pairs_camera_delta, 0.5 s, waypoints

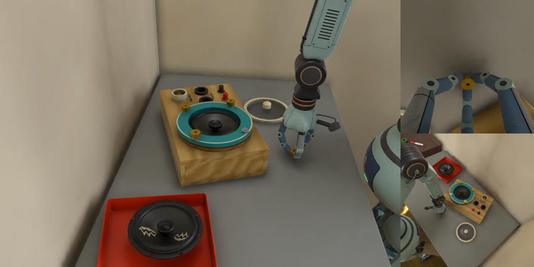R 266 48 1078, -1 82 58, -90 25 -37, 19, tips 0 -17 146, 16 9 146, -15 9 146. Base. Camera 688, 1 -82 -58

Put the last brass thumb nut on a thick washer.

position x=-18 y=-63 z=-48 rotation rx=+0.1 ry=-36.0 rz=-25.7 grip=-14 thumb thumb_x=+0 thumb_y=+10 thumb_z=-4 index index_x=-11 index_y=-7 index_z=-6 middle middle_x=+11 middle_y=-7 middle_z=-6 | base forward=+0 left=+0 turn_left=+0.0
